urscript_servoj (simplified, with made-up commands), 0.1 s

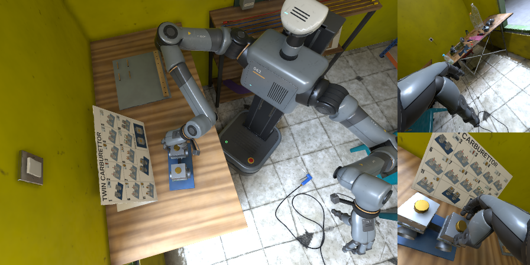R joints 103 62 -103 122 71 -89 133, 557 -158 142, 0 0 -100, 62 -78 0, 50, tips 17 13 123, 27 80 125, 6 80 125, -13 40 66. L joints -14 70 34 130 50 -104 64, 423 509 238, 1 0 -100, -64 -77 0, 96, tips 17 13 122, 29 -106 123, 6 -107 125, -18 -107 121. Torso joints 606. Base. Camera 710 148 1064, -27 -28 -92, -65 76 -3
right: servoj([1.7969, 1.0783, -1.8054, 2.1291, 1.2377, -1.5526, 2.3202])
right: rq_move(122)
right: set_thumb([0.017, 0.013, 0.123])
right: set_index([0.027, 0.080, 0.125])
right: set_middle([0.006, 0.080, 0.125])
right: set_ring([-0.013, 0.040, 0.066])
left: servoj([-0.2468, 1.2282, 0.5939, 2.2653, 0.8779, -1.8097, 1.1194])
left: rq_move(0)
left: set_thumb([0.017, 0.013, 0.122])
left: set_index([0.029, -0.106, 0.123])
left: set_middle([0.006, -0.107, 0.125])
left: set_ring([-0.018, -0.107, 0.121])
set_torso([0.606])
set_base([0.000, 0.000, 0.0000])

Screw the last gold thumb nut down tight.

right: servoj([1.8057, 1.0846, -1.7954, 2.1307, 1.2499, -1.5614, 2.3115])
set_base([0.000, 0.000, -0.0003])
